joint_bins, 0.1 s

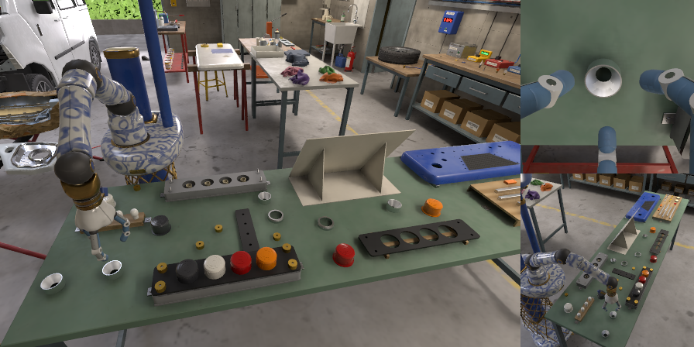R joints 1 52 8 66 -8 62 -53, 650 29 101, 0 0 -100, 50 87 0, 63, tips 0 -40 147, 34 20 147, -35 20 147. Torso joints 584. Base. Camera 1244 325 700, -81 18 -57, 20 98 1

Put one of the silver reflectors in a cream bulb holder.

129 132 128 123 128 129 127 114 128 128 128 128 128 128 128 128 128 128 128 128 128
